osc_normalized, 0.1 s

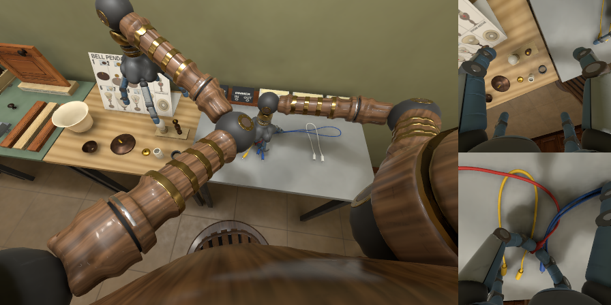R 550 -238 2, -1 3 -100, -96 -30 0, 7, tips 0 -10 161, 146 0 157, 0 16 161, -130 0 169. L 657 166 287, 0 0 -100, 0 -100 0, 195, tips 0 110 179, 110 0 179, 0 -110 179, -110 0 179. Base. Camera 100 -15 799, 47 -8 -88, -18 -98 0

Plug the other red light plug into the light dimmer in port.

[0.000, -0.002, 0.022, -0.023, -0.008, 0.000, 1.00, 0.000, 0.000, 0.000, 0.000, 0.000, 0.000, 0.000, 0.000, 0.000, 0.000, 0.000, 0.000, 0.000, -0.002, 0.000, 0.000, 0.000, 0.000, -1.00, 0.000, 0.000, 0.000, 0.000, 0.000, 0.000, 0.000, 0.000, 0.000, 0.000, 0.000, 0.000, 0.000, 0.000, 0.000]
